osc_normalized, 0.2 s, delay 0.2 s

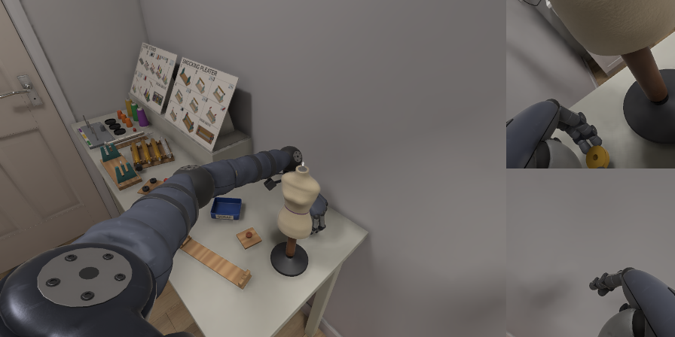R 561 -170 1130, 0 0 -100, 100 0 0, 96, tips 15 -12 123, 24 105 124, 6 106 125, -10 40 66, -21 39 59. L 585 301 834, 0 0 -100, 3 100 0, 22, tips 15 -27 124, 24 -63 126, 6 -63 125, -10 -41 61, -21 -40 55. Base. Head 45 37. Camera 112 61 1437, 56 57 -60, 71 -71 0

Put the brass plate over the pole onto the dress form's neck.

[0.000, 0.000, 0.000, 0.000, 0.000, 0.000, -1.00, 0.000, 0.000, 0.000, 0.000, 0.000, 0.000, 0.000, 0.000, 0.000, 0.000, 0.000, 0.000, 0.000, 0.000, 0.000, -0.010, -0.005, 0.274, 0.000, 0.000, 0.000, 0.86, 0.000, 0.000, 0.000, 0.000, 0.000, 0.000, 0.000, 0.000, 0.000, 0.000, -0.006, -0.008, -0.002, -0.005, -0.006, 0.000, 0.000, 0.000, 0.000, 0.000]
